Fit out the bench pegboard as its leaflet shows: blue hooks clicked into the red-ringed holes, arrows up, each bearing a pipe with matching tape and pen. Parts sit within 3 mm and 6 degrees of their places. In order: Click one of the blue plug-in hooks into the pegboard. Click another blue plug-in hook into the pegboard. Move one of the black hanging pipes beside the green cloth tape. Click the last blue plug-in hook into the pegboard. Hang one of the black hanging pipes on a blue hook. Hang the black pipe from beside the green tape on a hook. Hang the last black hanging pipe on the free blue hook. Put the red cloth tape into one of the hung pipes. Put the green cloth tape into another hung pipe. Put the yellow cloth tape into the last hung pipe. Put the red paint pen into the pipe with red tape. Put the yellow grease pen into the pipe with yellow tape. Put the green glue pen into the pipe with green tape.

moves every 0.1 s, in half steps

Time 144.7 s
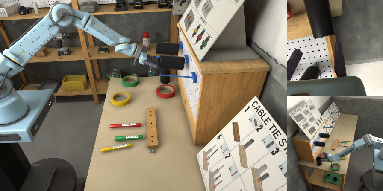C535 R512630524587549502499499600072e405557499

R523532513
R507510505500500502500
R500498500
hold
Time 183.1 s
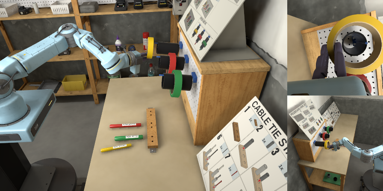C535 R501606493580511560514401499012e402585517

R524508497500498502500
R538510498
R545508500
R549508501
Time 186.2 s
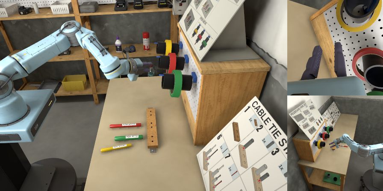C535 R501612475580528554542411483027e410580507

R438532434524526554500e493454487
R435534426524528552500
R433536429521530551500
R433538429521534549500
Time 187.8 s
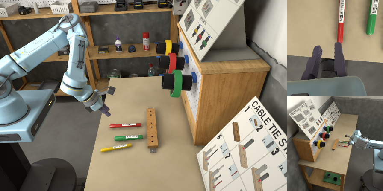C535 R455643424550586510522498403027e416569493

R486534474503532516500
R488540474502536518500
R494528483501526512500
hold
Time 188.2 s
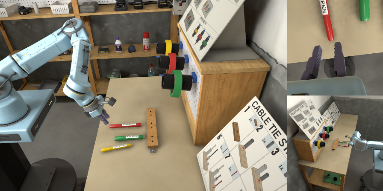C535 R453649420542591502502501400027e418574493

R500500500
hold
R502502500
R509514502
R515526503
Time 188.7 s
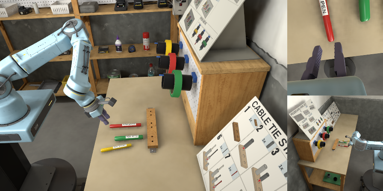C535 R454651420542591502502501400027e419575494

R515532503
R513530501500502500500
R512522499
R508516500e506518499
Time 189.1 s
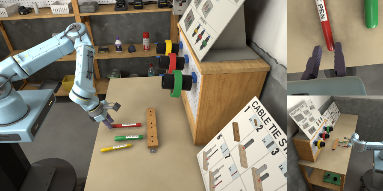C535 R457657420542591501501501400027e420580493

R504512501e504514501
R502508502e502510502
R502502502
R500500502500500500472
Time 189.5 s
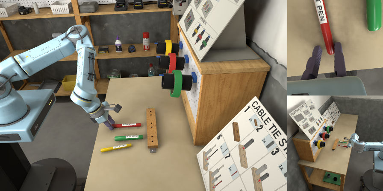C535 R458658421542591501501501400027e421582493

R501500504
hold
hold
hold
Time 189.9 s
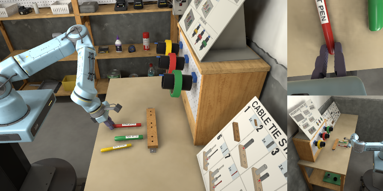C535 R458658421542591501501501400013e421582494

R500490500
R500476500
R500460502
R501448506
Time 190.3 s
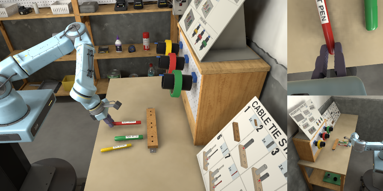C535 R458653421542591501501501400013e419578494

R505434515500500502500e473458516
R508424525501500504500e464454522
R510414537499500506500e455448526
R513412542499500506500e451448527
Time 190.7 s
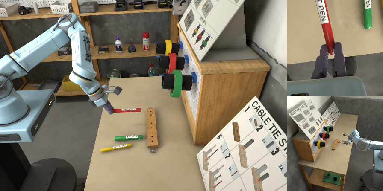C535 R459638426540592501501501400013e412568498

R517410548499500506500e450450525
R519412549501500506500e451454521
R521412551501500506500e454460516
R523416550499502506500
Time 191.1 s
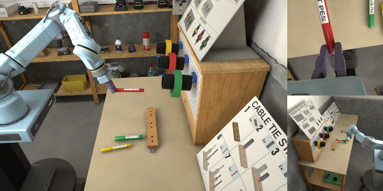C535 R463618437535594502501501400013e401558503

R528418551499500506500
R529424547501500504500
R521448532500500502500
R512474518500500502500
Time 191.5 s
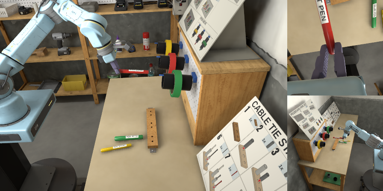C535 R469603446532595501501501400013e395551503

R513482513500500502500
R520476516500500502500
R533474521501500504500e512500489
R544476521
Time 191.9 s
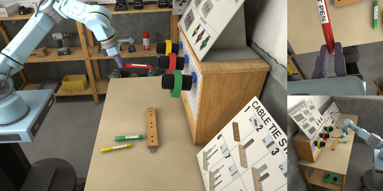C535 R473598450530595501501501400013e396550501

R532486513500500502500
R511494504
hold
R500500500
R502500500
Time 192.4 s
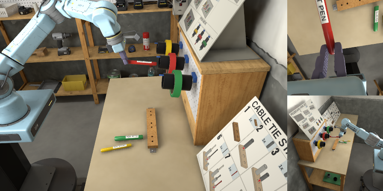C535 R477596451529596502501501400013e398550500

R513504501
R525508503
R546510502
R562510501
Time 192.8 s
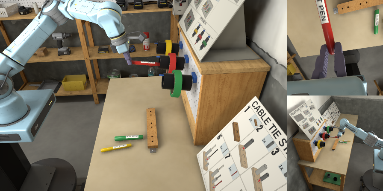C535 R483597452529596501501501400013e402552497

R570510501
R570508501
R568508501
R566510502
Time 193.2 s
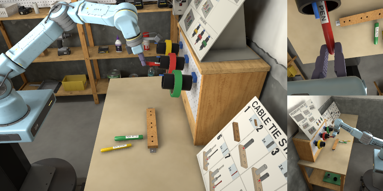C535 R498599452529596501500501400013e412557489

R556512502e540528467
R541512501e531524475
R525510501e519514484
R512504499e510508492
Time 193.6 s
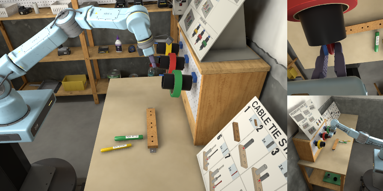C535 R507601452529596501501501400013e418561483

R506502499500500500500
R504504499
hold
R500502502500500500512
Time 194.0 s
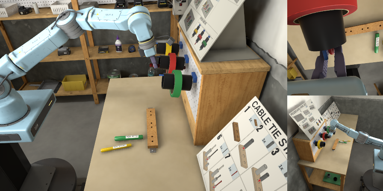C535 R508602452529596501501501400013e419562482

hold
R500500500
hold
hold
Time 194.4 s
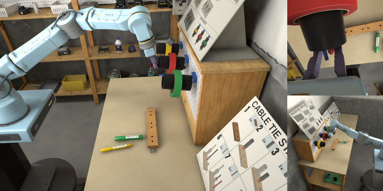C535 R508602452529596501501501400025e419562482

R500500498
R499500496
hold
R502500498
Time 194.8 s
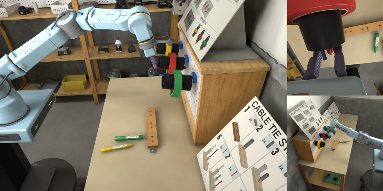C535 R508602451529596501501501400025e419562482

hold
R500500500
R498498500
R496484499
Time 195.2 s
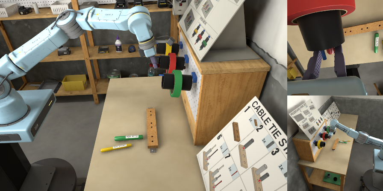C535 R508602451529596501501501400025e419562482

R489470496
R475464487
R459472472500498500500
R444494451500494498500
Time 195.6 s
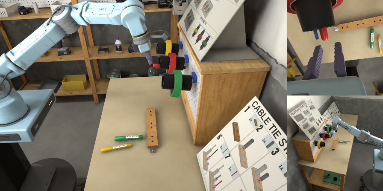C535 R501595447529596502502501400025e415557483

R434520435500492498500
R433538429500494498500e487496517
R433544429500494500500e496502509
R433550427500494500500e502504502
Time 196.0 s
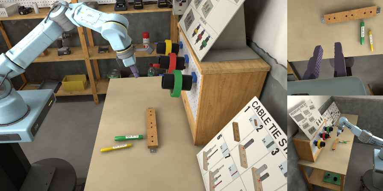C535 R486603432531595504507501400025e412555486

R432554425500496498500
R435556426500496498500
R437558428500494500500
R437558428500494500500
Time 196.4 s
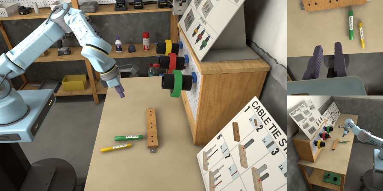C535 R472616416532595505511501401025e414556483

R437562428500496500500e530522469
R437562430500496500500e533526464
R442564431500494498500e536528457
R441568429500494498500
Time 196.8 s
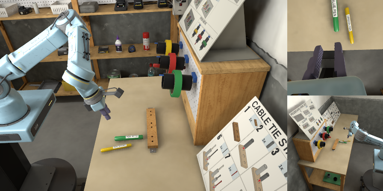C535 R459630401533594506515501401025e421561475

R447566436
R466546458500498500500
R483524477
R486520483500498500500
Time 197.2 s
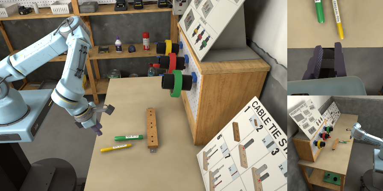C535 R452638393533594507517501401025e427565466

R483530479500498500500
R482548473500496500500
R486556472500496498500e524540468
R489538480
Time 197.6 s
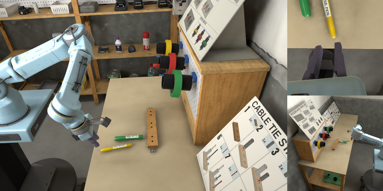C535 R449649387534594507519501402025e431571460

hold
R500500500
hold
hold
hold
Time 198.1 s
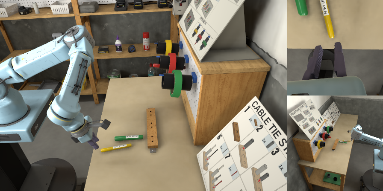C535 R449649387534594507519501402025e431573459

R507514503
R513528503
R515534503
R513530501
